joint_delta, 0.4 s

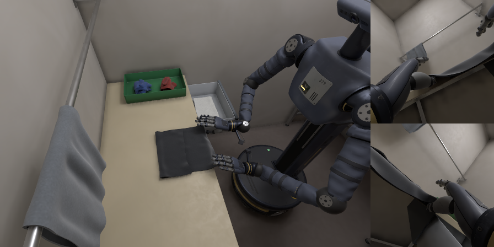R joints 20 24 -69 95 -70 -74 95, 546 -102 792, 82 -21 -53, 54 0 84, 76, tips 17 42 123, 24 130 110, 4 136 116, -15 131 110, -34 116 93. L joints 29 34 -84 87 -88 -73 133, 547 116 794, 94 -16 -30, -31 0 -95, 64, tips 17 -54 119, 24 -130 111, 4 -136 116, -15 -131 110, -34 -117 93. Torso joints 665. Base. Camera 779 529 1636, -13 -63 -76, -98 20 0

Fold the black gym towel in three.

R500500500500500500500491t504508498i500500500m500500500r500500500l500500499 L500500500500500500500501t499500500i500500500m500500500r500500500 B500500500
